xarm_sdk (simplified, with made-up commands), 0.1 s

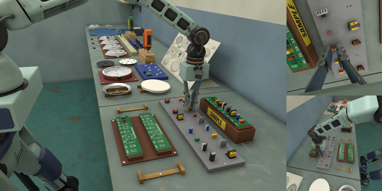R 649 120 41, 0 0 -100, -100 -4 0, 14. Base. Camera 305 -591 467, 18 88 -45, 98 -20 0
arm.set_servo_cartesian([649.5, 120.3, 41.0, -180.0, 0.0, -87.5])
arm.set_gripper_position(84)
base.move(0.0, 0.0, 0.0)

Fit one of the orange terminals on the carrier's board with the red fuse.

arm.set_servo_cartesian([637.7, 112.8, 65.0, -179.9, 0.1, -87.4])
arm.set_gripper_position(49)
base.move(-0.1, 0.0, 0.0)
